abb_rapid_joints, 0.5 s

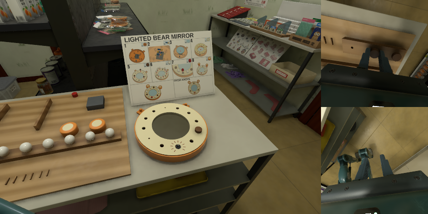R joints 125 80 -110 131 -76 98 54, 316 -315 157, 0 0 -100, -6 -100 0, 30. L joints 94 134 -97 110 -94 87 6, 120 602 44, 1 -1 -100, -48 88 -1, 23. Torso joints 311. Base. Head 17 39. Camera 111 26 450, 74 23 -63, 30 -96 0
T_ROB_R: MoveAbsJ [125.0,80.1,-109.7,130.5,-75.8,97.8,54.1], vmax, fine, tool0;
T_ROB_R: g_MoveTo 30.0;
T_ROB_L: MoveAbsJ [94.3,133.6,-97.2,110.1,-93.5,87.1,5.7], vmax, fine, tool0;
T_ROB_L: g_MoveTo 23.4;
Set_torso [310.7];
Set_base [0.0,0.0,0.0];
Set_head [17.2,39.1];

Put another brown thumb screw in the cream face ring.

T_ROB_R: MoveAbsJ [125.1,80.0,-109.6,130.4,-75.6,97.9,54.1], vmax, fine, tool0;
T_ROB_L: MoveAbsJ [93.1,126.1,-87.8,118.8,-88.9,94.9,30.0], vmax, fine, tool0;
T_ROB_L: g_MoveTo 15.6;
Set_torso [309.3];
